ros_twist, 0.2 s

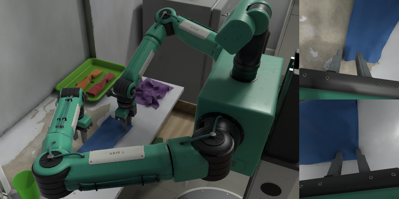R 496 -62 764, -1 -1 -100, -1 -100 1, 31. L 602 135 822, 0 0 -100, -100 0 0, 31. Base. Camera 14 796 1692, 31 -72 -62, -91 -40 1

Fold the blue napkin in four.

right_twist: {linear: {x: 0.001, y: 0.009, z: 0.001}, angular: {x: 0.02, y: 0.00, z: 0.00}}
right_gripper: {position: 0.027}
left_twist: {linear: {x: 0.000, y: 0.000, z: 0.000}, angular: {x: 0.00, y: 0.00, z: 0.00}}
left_gripper: {position: 0.031}
cmd_vel: {linear: {x: 0.000, y: 0.000}, angular: {z: 0.00}}
